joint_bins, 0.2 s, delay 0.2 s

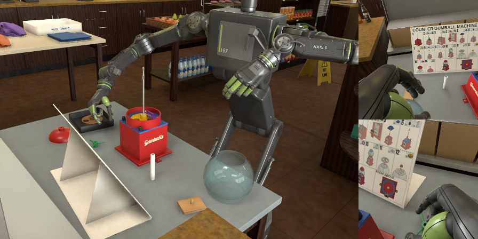R joints 17 65 -33 87 93 -30 13, 500 -361 119, 9 56 -83, 99 -14 1, 22, tips 15 21 125, 15 73 125, 6 44 74, -10 40 66, -22 39 59. L joints 99 75 -95 142 66 -53 87, 378 146 343, -1 -51 -86, -100 1 0, 31, tips 15 -24 124, 23 -69 125, 6 -70 125, -10 -40 66, -21 -39 59. Torso joints 426. Base. Camera 1319 616 722, -73 -53 -43, -60 80 5

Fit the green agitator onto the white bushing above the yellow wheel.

144 109 133 86 137 109 91 59 128 128 128 128 128 128 128 128 128 128 128 128 128 128 128 128 128 128 128 128 128 128 82 128 128 128 128 128 128 128 128 128 128 128 128 128 128 128 128 128 128 128
